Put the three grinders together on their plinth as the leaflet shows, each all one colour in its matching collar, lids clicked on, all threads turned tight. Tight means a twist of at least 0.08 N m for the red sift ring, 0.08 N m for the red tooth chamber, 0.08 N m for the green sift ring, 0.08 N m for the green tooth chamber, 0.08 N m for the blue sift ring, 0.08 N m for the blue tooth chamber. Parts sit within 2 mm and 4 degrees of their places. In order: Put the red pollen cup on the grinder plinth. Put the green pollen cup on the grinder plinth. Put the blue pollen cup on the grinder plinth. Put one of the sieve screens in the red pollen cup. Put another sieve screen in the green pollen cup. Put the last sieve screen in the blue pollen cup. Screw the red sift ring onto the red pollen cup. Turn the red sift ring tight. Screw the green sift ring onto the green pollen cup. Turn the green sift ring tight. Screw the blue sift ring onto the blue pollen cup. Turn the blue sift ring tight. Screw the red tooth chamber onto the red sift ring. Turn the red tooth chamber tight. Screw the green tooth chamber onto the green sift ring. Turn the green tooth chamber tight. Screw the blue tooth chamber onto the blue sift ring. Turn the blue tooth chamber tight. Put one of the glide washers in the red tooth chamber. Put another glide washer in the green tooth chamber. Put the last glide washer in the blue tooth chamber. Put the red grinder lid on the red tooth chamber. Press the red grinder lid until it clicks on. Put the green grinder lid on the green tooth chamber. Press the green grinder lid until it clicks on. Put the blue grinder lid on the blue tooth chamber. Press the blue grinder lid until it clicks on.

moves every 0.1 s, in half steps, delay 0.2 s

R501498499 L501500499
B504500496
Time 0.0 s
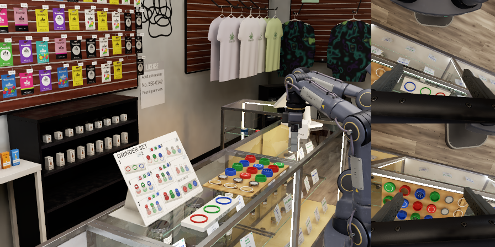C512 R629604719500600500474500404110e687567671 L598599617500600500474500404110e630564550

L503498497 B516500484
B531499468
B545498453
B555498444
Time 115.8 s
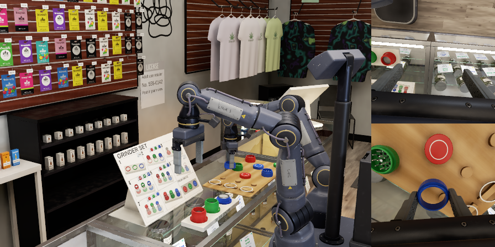C512 R555660741500600500523500403055e618577703 L502599562500600500444500417110e575568559

R484500398500382500500
R484500398500380500500
R484498398500380500500
R483498400500380500500
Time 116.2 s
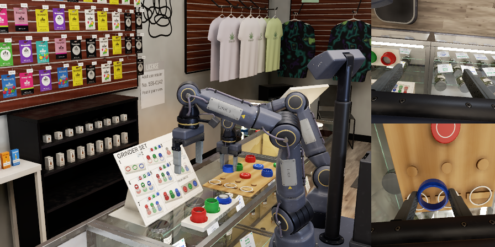C512 R551658721500600500588500453055e622574699 L502599562500600500444500417110e575568559

R483498400500382500500
R484500398498380499500
R485502399498382499500
R483502400500380500500
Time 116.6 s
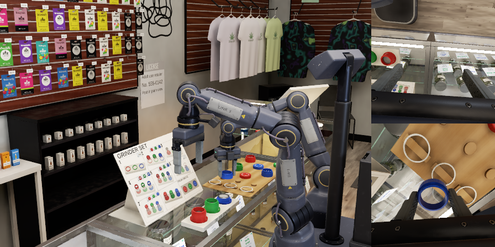C512 R547658700500600501593500536055e621573698 L502599562500600500444500417110e575568559

R482504397499380502500
R484508398500382500500
R485508408500390500500e460514487
R488506416498400499500
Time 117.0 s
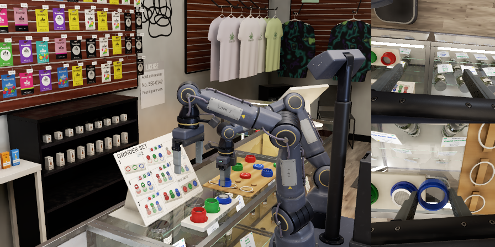C512 R543659679500600500534500594055e616575697 L502599562500600500444500417110e575568559

R493504443497432501500
R497502470499462502500
R501500489
R502498496500496500500
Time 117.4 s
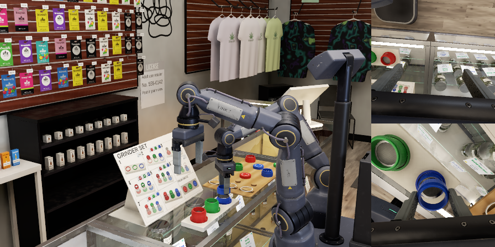C512 R540661664500600500474500597055e608578695 L502599562500600500444500417110e575568559

hold
hold
hold
hold
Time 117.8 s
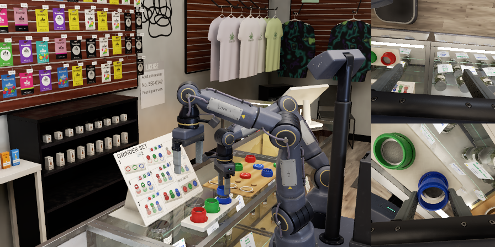C512 R540661663500600500470500595055e607578695 L502599562500600500444500417110e575568559

R504498502
R504498504
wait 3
R503506499
R502512501
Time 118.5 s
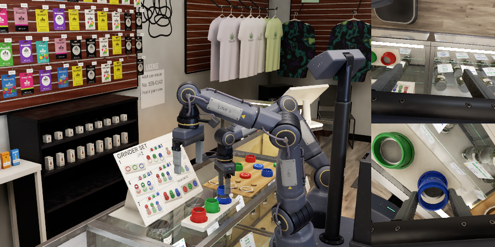C512 R540661663500600500470500595055e608578695 L502599562500600500444500417110e575568559

R502514501
R504512502
R504514502
R504514502
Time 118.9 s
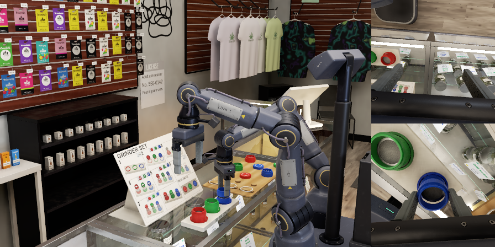C512 R540663663500600500470500595055e607579695 L502599562500600500444500417110e575568559

R502510501
R502508501
hold
hold
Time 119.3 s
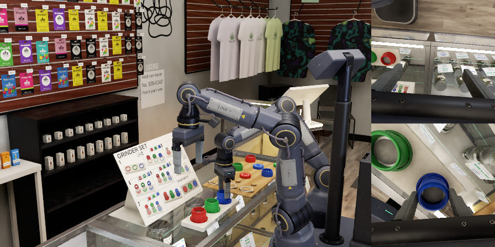C512 R540665663500600500470500595055e606579696 L502599562500600500444500417110e575568559

R502506501500526500500
R503506499500556500500
R503506499500586500500
R503506499499604502500
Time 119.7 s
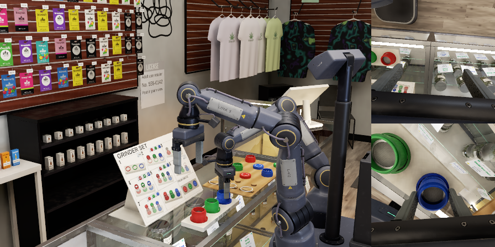C512 R540665663500600500482500598055e606579695 L502599562500600500444500417110e575568559

R503506499499616502500
R503506499500622500500
R503506499500622500500e503486462
R503506499500622500500
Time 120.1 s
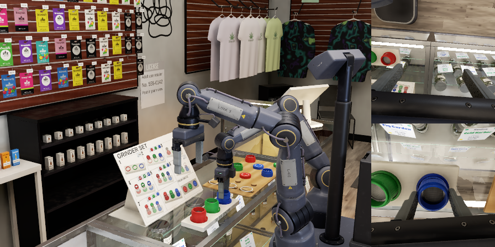C512 R540665663500600500552500585055e607577691 L502599562500600500444500417110e575568559

R503506499500622500500
R503506499500622500500
R503506499500622500500
R503506499500620500500
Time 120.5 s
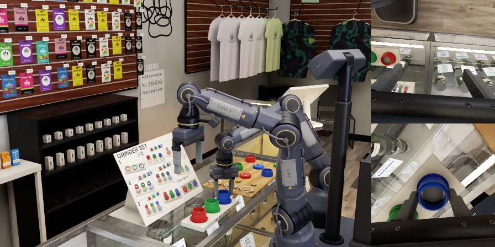C512 R540665663500600500599500517055e608574683 L502599562500600500444500417110e575568559

R504506500499620502500
R504506500499622502500e503494457
R504506500500620500500
R504506500500622500500
